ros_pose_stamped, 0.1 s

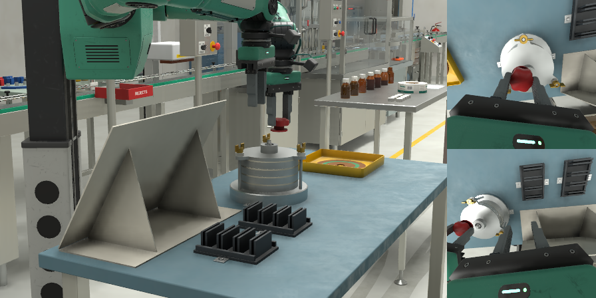R 425 -332 271, 0 0 -100, -42 -91 0, 39. L 491 -162 198, 0 -1 -100, -75 -66 0, 42. Base. Camera 342 -1879 477, 1 98 -20, 100 -1 0
right_pose: {position: {x: 0.4252, y: -0.3323, z: 0.2712}, orientation: {x: 0.977, y: -0.215, z: 0.002, w: 0.001}}
right_gripper: {position: 0.0391}
left_pose: {position: {x: 0.4914, y: -0.1621, z: 0.1981}, orientation: {x: 0.911, y: -0.412, z: 0.002, w: 0.003}}
left_gripper: {position: 0.0421}
base: {forward: 0.0000, left: 0.0000, turn_left: 0.000}

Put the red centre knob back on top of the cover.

right_pose: {position: {x: 0.4252, y: -0.3330, z: 0.2709}, orientation: {x: 0.977, y: -0.215, z: 0.001, w: 0.001}}
left_pose: {position: {x: 0.4845, y: -0.1633, z: 0.1951}, orientation: {x: 0.911, y: -0.413, z: 0.002, w: 0.002}}
left_gripper: {position: 0.0324}
